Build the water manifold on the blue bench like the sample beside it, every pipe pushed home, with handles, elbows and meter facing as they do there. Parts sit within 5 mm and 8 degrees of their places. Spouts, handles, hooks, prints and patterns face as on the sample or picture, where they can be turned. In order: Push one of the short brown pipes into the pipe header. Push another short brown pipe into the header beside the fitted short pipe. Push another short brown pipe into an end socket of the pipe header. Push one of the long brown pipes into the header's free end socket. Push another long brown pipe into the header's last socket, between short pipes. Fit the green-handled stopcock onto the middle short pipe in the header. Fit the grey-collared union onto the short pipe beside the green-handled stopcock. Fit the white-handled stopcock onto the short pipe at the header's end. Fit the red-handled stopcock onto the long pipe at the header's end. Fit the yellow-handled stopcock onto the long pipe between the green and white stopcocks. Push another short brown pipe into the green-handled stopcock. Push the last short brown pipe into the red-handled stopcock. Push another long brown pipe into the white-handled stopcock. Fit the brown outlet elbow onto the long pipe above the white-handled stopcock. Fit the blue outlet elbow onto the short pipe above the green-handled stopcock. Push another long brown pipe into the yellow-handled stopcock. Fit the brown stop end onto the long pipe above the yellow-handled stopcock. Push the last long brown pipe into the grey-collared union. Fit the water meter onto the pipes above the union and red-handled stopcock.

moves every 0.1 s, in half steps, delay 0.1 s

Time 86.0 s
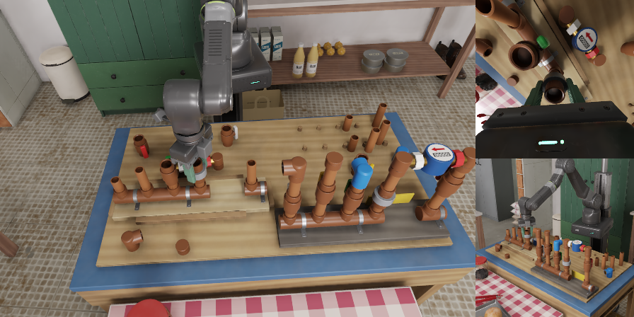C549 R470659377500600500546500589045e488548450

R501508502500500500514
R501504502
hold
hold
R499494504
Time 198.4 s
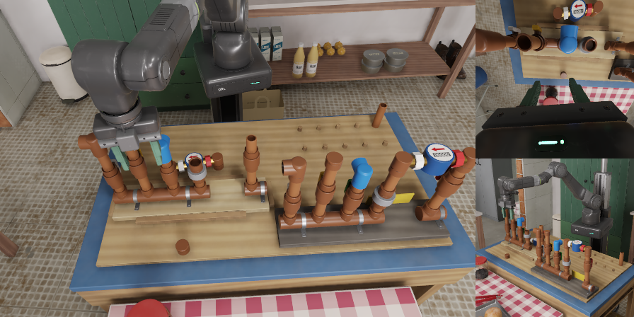C549 R449629355500600501598500519057e478558442

R543582446498488499500
R534584457500492500500
R523588473500494500500
R514594484498496501500
R507596494498498501500
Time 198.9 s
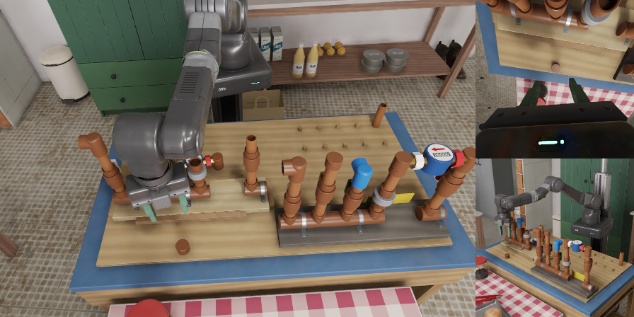C549 R459650341500600501596500529057e482578429

R504592501
R503580503
R501562502
R501540502
R501524504
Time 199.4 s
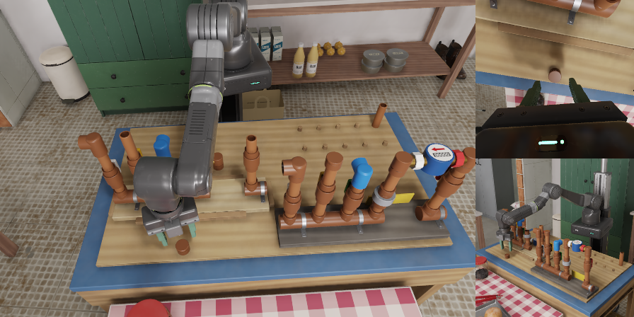C549 R460676340500600500595500530057e483588425

R501508504
hold
hold
hold
R502498501
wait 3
